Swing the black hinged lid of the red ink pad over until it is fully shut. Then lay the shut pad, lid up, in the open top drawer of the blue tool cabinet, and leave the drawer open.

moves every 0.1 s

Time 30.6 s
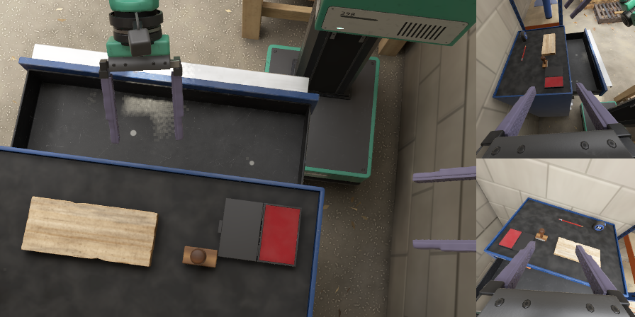C579 R467685292501562421401492492080e462704384 L562679266424564503507504600080e627701296

R501499501 L501499501
R503501500501500499500
R505505497502500497500
R510512492505501494500
R515520487509502490500
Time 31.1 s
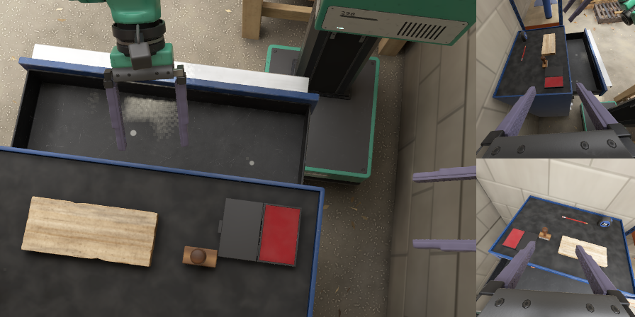C579 R470689289505566425400499493080e461703383 L561679266424564503507504600080e627701296

R520527481512502487500
R524532477514502484500
R526535475515503482500
R527536474515503482500
R527538475515503483500
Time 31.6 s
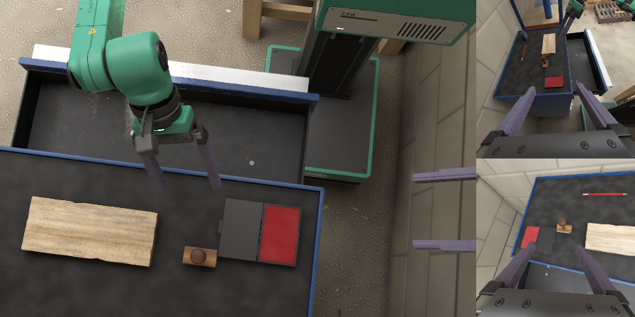C579 R483707276524580445404530501080e456690375 L561679266424564503507504600080e627701296

R526540476513503484500
R523540479510502486500
R518537484507502490500
R514534488504501494500
R511531490502500497500
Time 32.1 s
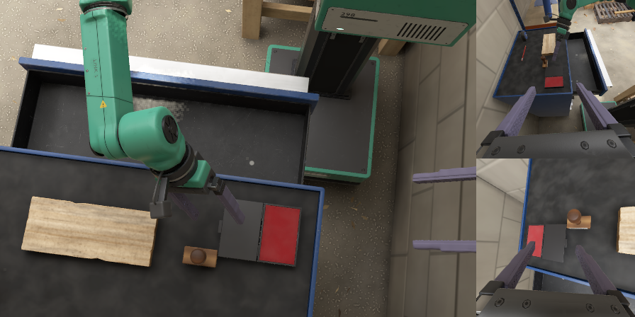C579 R493728266538582458412546511080e455677364 L561679266424564503507504600080e627701296

R508525493500500498500
R505516496
R504508499
R502502500
hold
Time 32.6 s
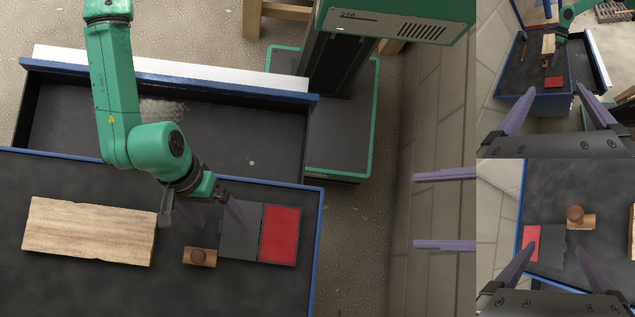C579 R494735264539582458412547510080e455675360 L562679266424564503507504600080e627701296

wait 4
R502498502
hold
R502498502
hold
hold
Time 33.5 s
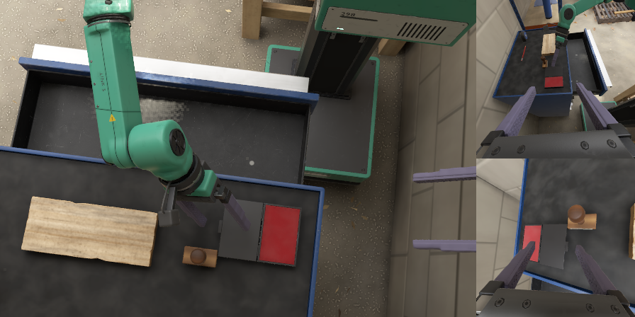C579 R495734265539582457412547510080e455675360 L562679266424564503507504600080e627701296

R502503499
R505508498
R508513496
R511515494500501500500
R512511495
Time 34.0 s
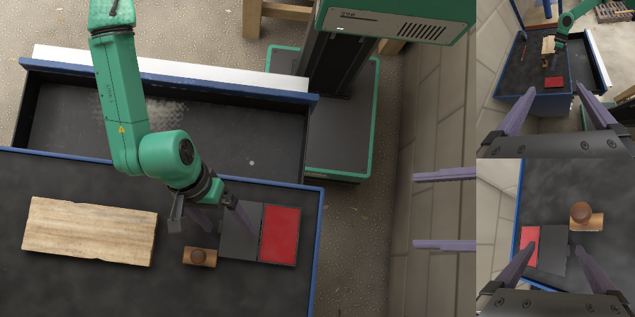C579 R498740262538582458412547511080e456673356 L561679266424564503507504600080e627701296

R511504498500500500500
R508498500
R505494501
R503488501
R503483501
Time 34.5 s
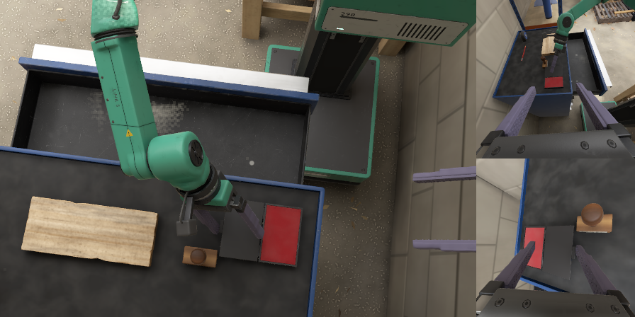C579 R501738261539582458412547511080e457672354 L561679266424564503507504600080e627701296

R506477500
R511472500
R518470499
R524472498500500501500
R531478497500501504500
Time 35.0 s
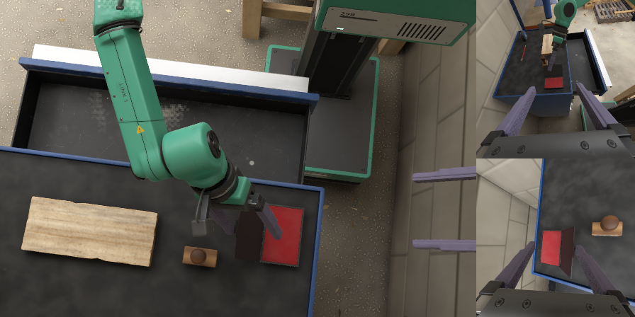C579 R509724260537582457412546511080e458666353 L561679266424564503507504600080e627701296

R536486497499501507500
R538497496498501509500
R538506496498501511500
R536514497498501511500e532472467
R532519498497501511500e533481467
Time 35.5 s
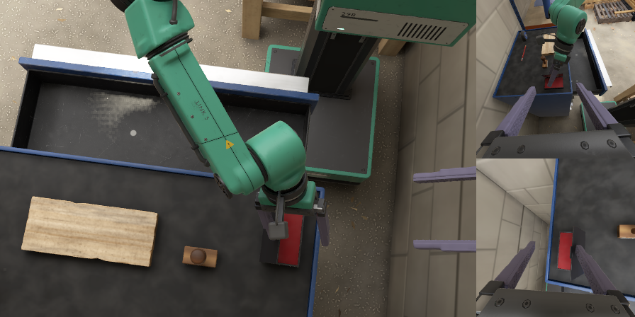C579 R529726258520587454405529512080e471649339 L562679266424564503507504600080e627701296

R526522499497501510500e530491468
R520523499498501509500e525500471
R514522500499500508500e516510475
R509520500499500506500e506518480
R504516500498501503500e501518486
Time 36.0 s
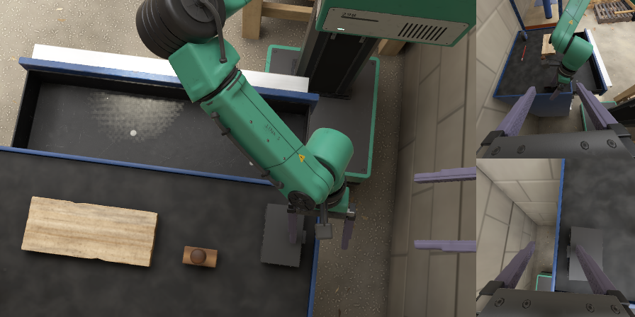C579 R537738257507587451402515512080e482651325 L562679266424564503507504600080e627701296

R501512501499501502500e500514491
R501509502e499511494
R500508502e498510495
R500507502
R500505501
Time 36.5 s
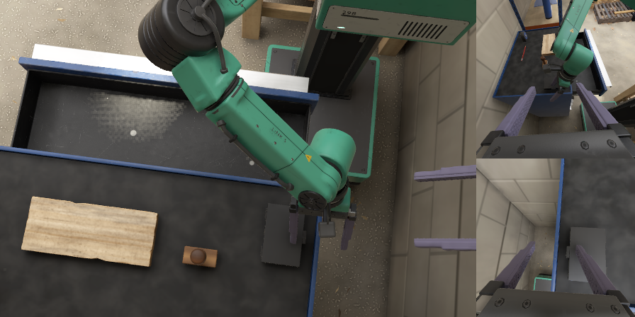C579 R538741257505586450402513513080e482655322 L562678266423564503507505600080e627701296

R500501501
R498497501501500499500
R488493501500500501500
R476491502499500505500
R469493502499500507500
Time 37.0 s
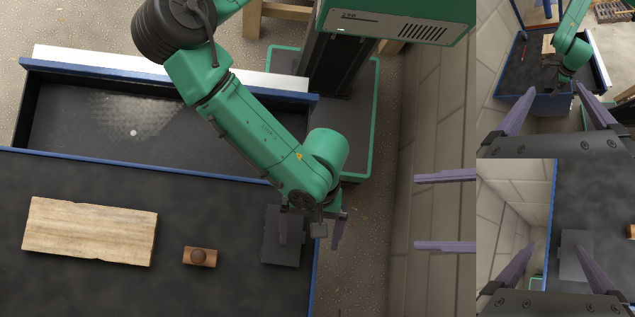C579 R531739257500586450401508512080e479654325 L562679266423564503507504600080e627701296

R469496502499500508500 L500499503
R477498501500500506500
R486499500500500504500
R493499500
hold
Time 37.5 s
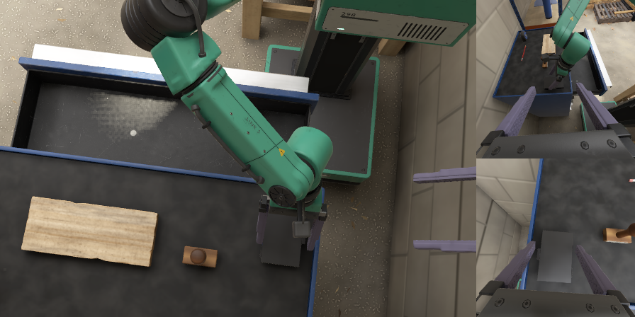C579 R522738257494586449401500512080e476653328 L562679266424564503507504600080e627701296

hold
hold
R499503500
R497507498499500501500
R497512495
R498514493
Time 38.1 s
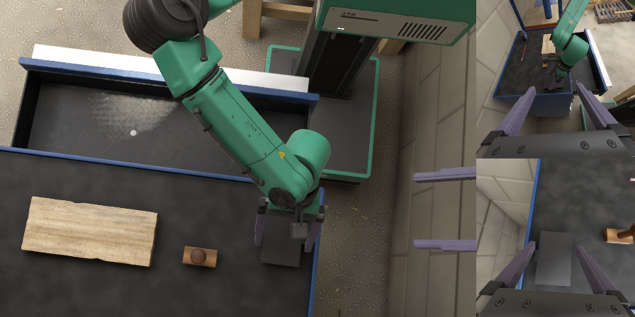C579 R521741255493586449401499512080e477654327 L562679266424564503507504600080e627701296

R499513493
R499511494500500500484
R499506497e500508496
R500501500
hold
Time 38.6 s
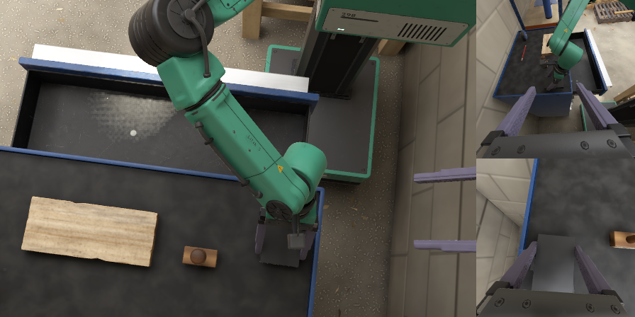C579 R520746252493586449401499512071e478657324 L562679266424564503507504600080e627701296

hold
R501494502
R501488502500500500490
R500480503
R500475504
